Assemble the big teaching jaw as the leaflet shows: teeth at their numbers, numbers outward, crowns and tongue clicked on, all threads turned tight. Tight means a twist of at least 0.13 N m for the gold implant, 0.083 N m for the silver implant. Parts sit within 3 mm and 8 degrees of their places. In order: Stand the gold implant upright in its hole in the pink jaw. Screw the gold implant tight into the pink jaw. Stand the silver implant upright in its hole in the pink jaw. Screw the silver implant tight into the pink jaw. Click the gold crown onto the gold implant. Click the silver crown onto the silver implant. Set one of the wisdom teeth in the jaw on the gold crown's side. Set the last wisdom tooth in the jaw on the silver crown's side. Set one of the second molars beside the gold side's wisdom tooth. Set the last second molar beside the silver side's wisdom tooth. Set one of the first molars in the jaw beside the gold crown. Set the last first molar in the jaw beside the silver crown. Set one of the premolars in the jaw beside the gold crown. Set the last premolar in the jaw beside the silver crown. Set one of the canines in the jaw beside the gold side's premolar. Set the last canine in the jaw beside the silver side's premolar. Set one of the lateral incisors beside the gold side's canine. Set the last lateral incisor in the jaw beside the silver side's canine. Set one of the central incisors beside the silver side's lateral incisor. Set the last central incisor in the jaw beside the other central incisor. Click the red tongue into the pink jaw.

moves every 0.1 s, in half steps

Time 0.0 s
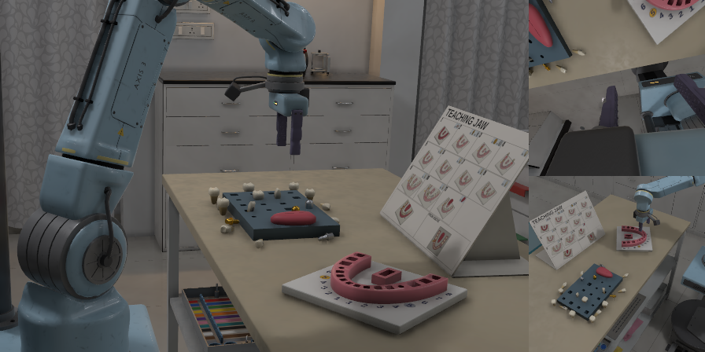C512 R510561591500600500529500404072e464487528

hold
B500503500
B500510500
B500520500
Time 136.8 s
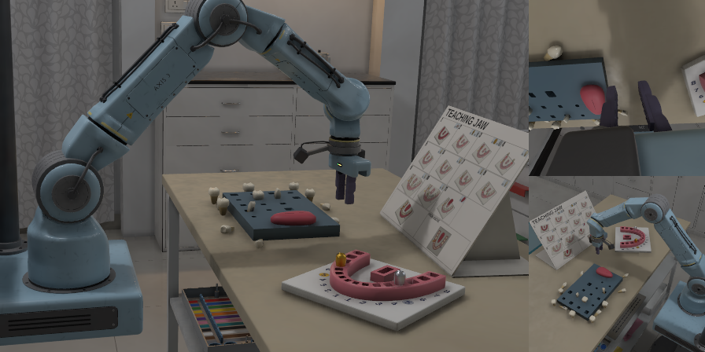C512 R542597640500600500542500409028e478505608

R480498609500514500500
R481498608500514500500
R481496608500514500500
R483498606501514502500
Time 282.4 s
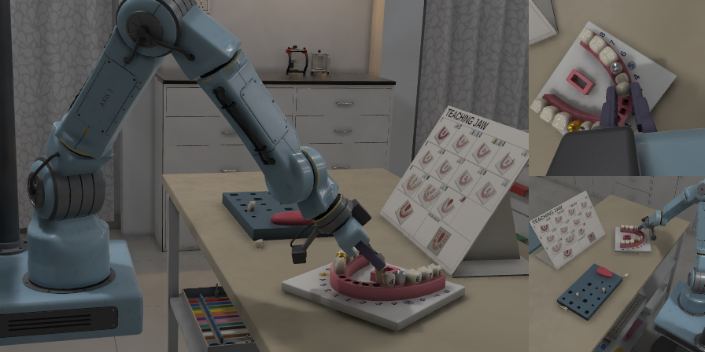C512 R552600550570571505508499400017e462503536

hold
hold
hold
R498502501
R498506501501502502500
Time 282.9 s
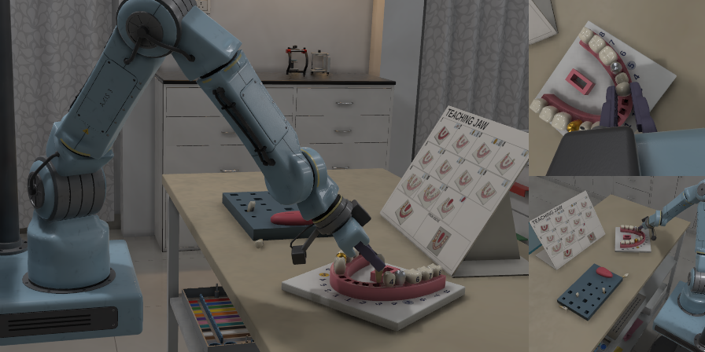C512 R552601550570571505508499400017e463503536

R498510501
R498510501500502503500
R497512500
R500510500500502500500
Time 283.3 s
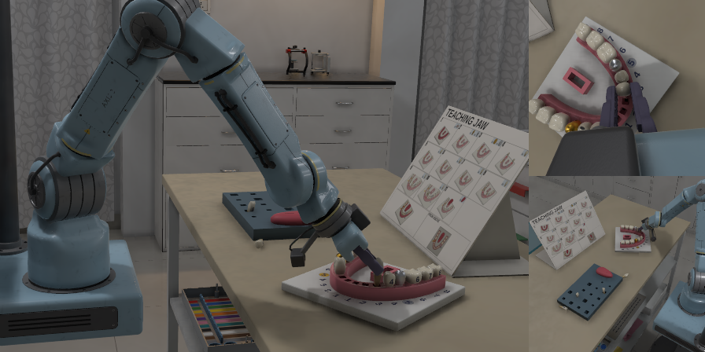C512 R551603550569572504507499400017e464504537

R502512499
R500510500
R500510500
R500510500
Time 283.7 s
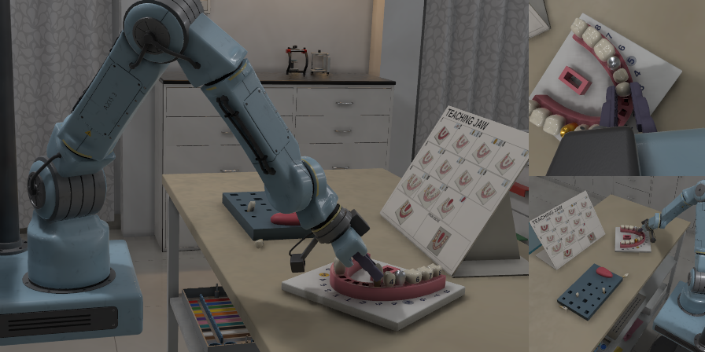C512 R551605550569572504506500400017e465506535

R500510500
R500510500
R500508500
R500504500
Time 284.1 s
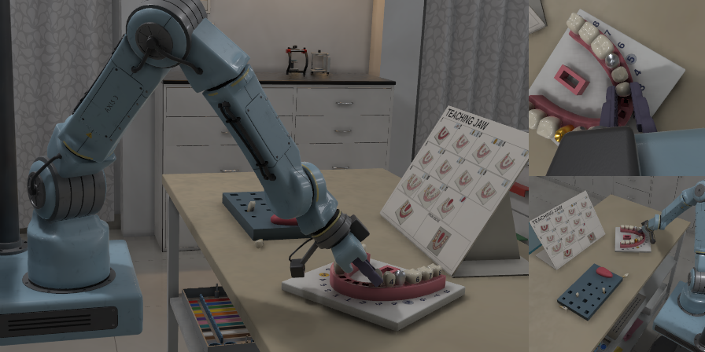C512 R551607550569572504506500400017e466507534

hold
hold
R500500503500500500510
R500502503500500500507
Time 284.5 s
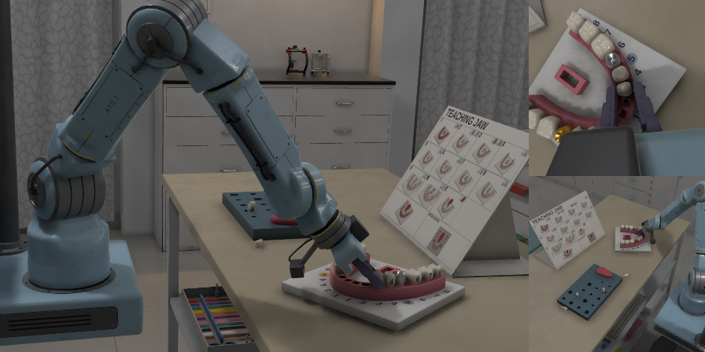C512 R551607550569572504506500400026e467507534

hold
R500500500
hold
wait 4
R497494500
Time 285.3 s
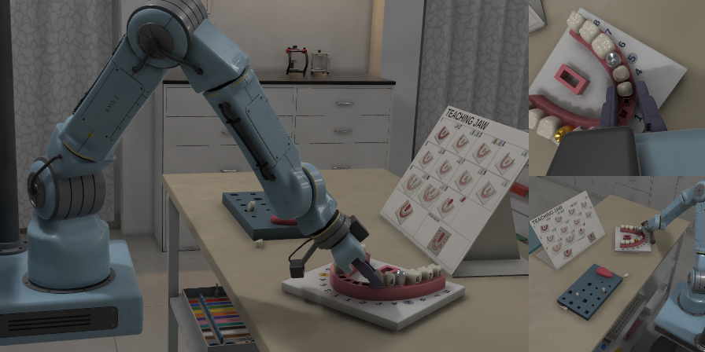C512 R551607550569572504506500400025e467507534

R493484501501500502500
R487468506501500507500
R483456511502502514500
R484454521503504519500
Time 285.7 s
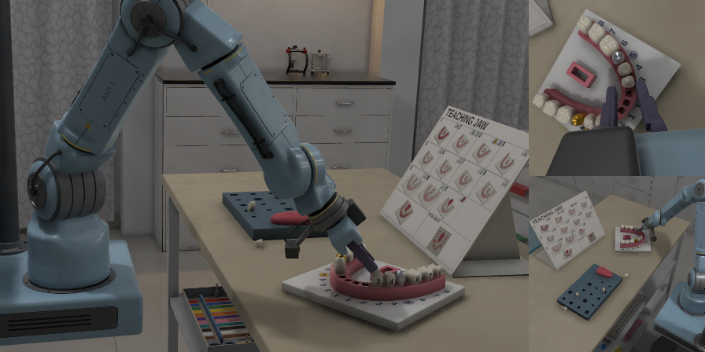C512 R548600552564577504505501400025e463500542

R486460527504506520500
R486462530504506520500
R485466539503506519500
R486472549506510519500
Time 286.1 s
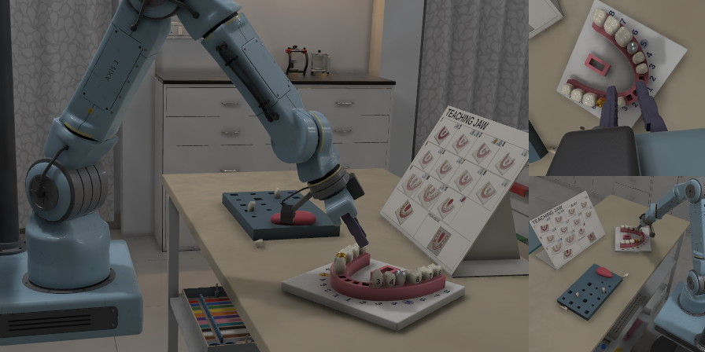C512 R545592560553585503499504400025e461492562

R487480556506512519500e497484576
R484484568507516518500e493486566
R479494586509520513500e492490562
R477498606510522512500e489492562
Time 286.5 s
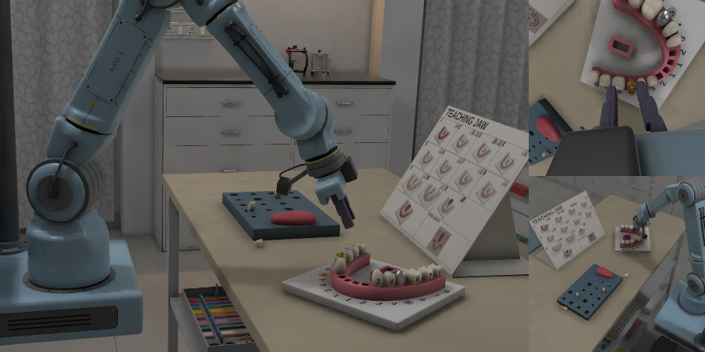C512 R541590576542590503485510402025e459489577

R476500607510524512500e491496560
R477500603510524512500e492498562
R477500606509524513500e493500563
R477500612509526513500
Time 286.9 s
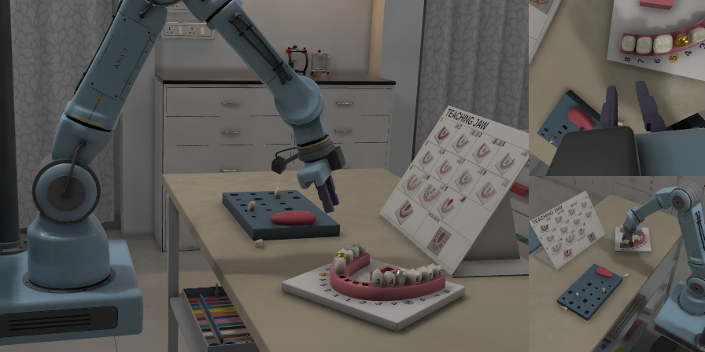C512 R535589600534594502466514407025e457488591

R475500610508526512500
R477500606508526512500
R477500609508526512500
R477500609508526512500
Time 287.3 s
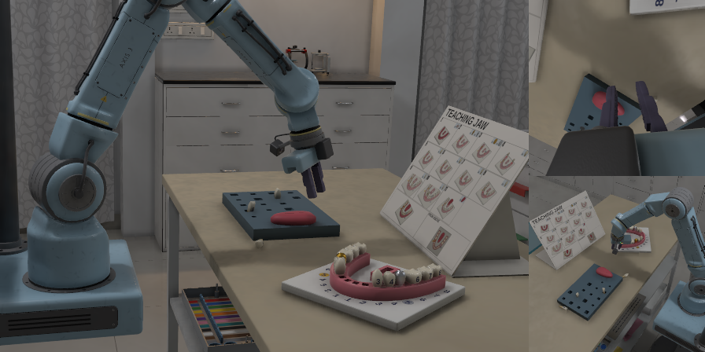C512 R530589623526597501447515417025e455489604

R475500610508526512500
R477500609506526510500
R477500609505526512500
R475498610505526512500
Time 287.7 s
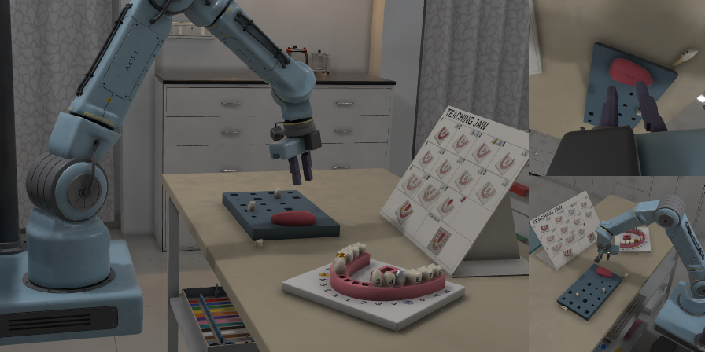C512 R524589647517598500430512430025e454493617

R475498610505528512500
R475500610505528512500
R477500609505526512500
R475500610503526513500
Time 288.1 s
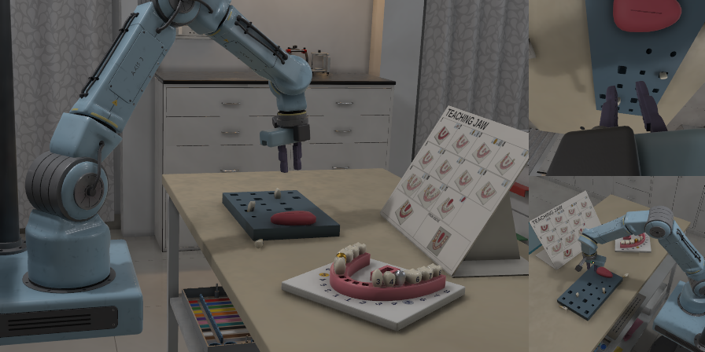C512 R519589670509600500416507446025e454499630

R477498612502526512500
R479498602501524510500
R480498588502522509500
R484498568501518507500
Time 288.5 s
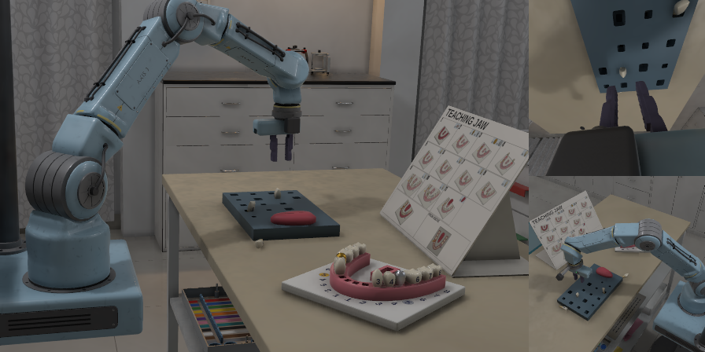C512 R514588691501600499407501462025e454508642

R491498545501510504500
R495500525501506502500
hold
hold
R500500500
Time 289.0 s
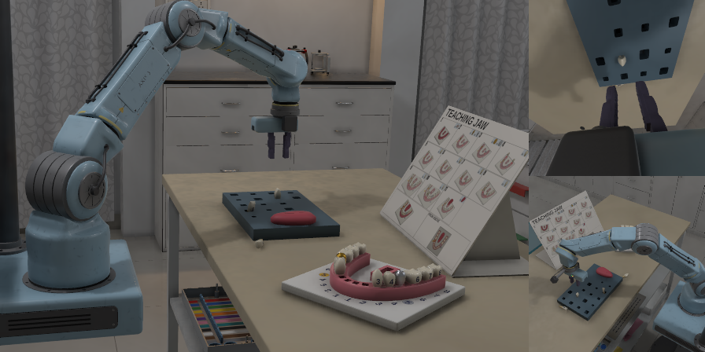C512 R513588696500600499406500466025e455511646

hold
hold
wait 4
R498502488503502500500
R496504474506504500500
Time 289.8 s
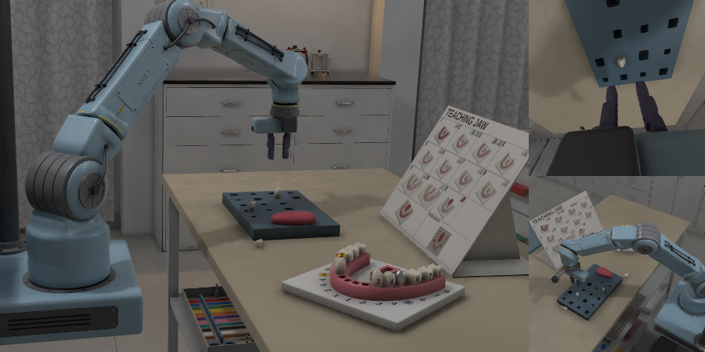C512 R512589695500600501406500467025e454510645

R494508453508508501500
R491512434513512500500
R489516415517514499500
R487518401520516499500
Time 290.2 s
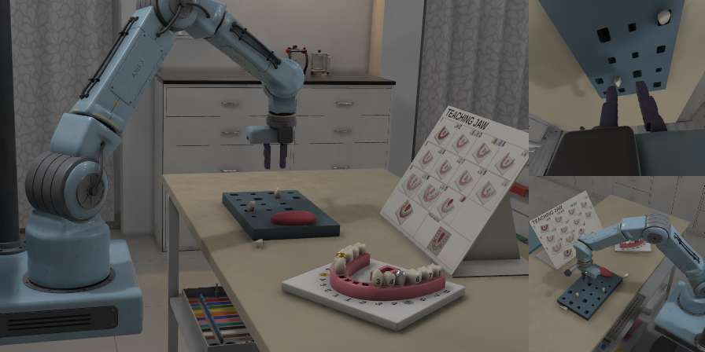C512 R510592679501599512403504476025e452502635

R487520395520518499500
R486520397521516500500
R486520397520516502500
R485520392521518503500
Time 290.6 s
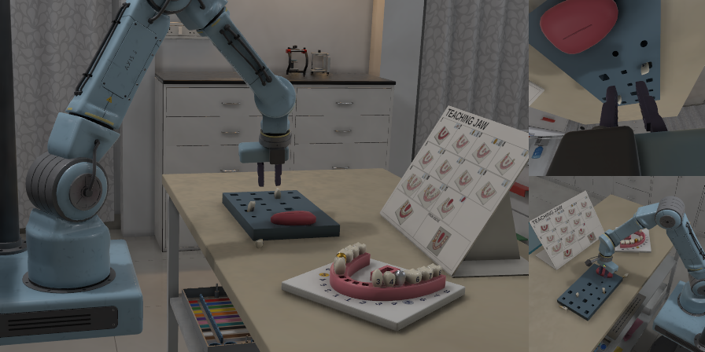C512 R508596656503596527401506490025e452493618

R485520395521518503500
R486520394521516503500
R485520395522516505500
R486520397522516505500
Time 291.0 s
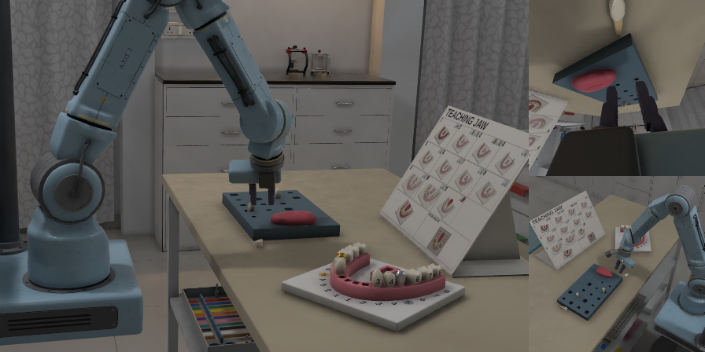C512 R504601633505591542400504504025e455489601

R488522408519514504500
R489524422517510504500
R492526444514508504500
R497524466508506504500
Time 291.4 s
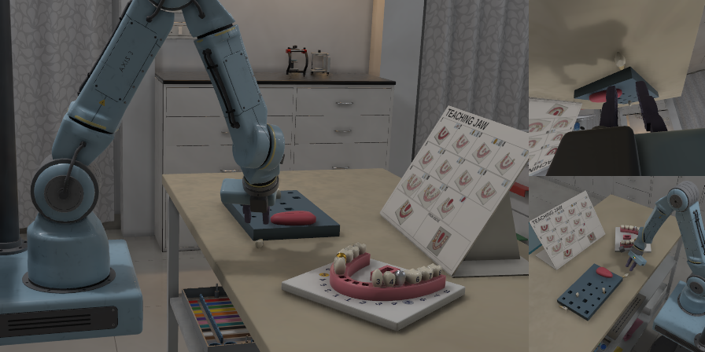C512 R502606618506585552401500512025e461490590

R498520486
R499514498
R500508503500500500500
hold
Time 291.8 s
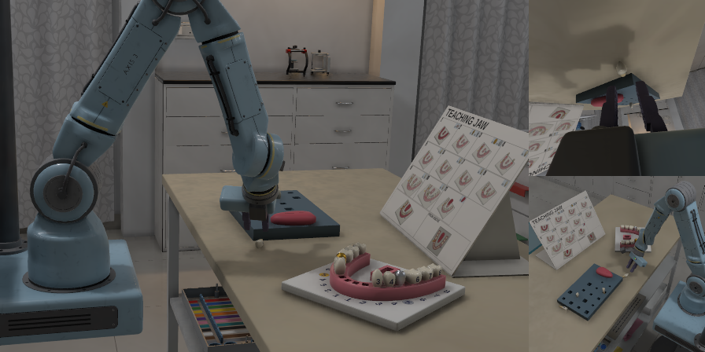C512 R502608617506585553401499512025e464491588

hold
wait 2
R501506502
R502514506501502502500
R502524512500502503500
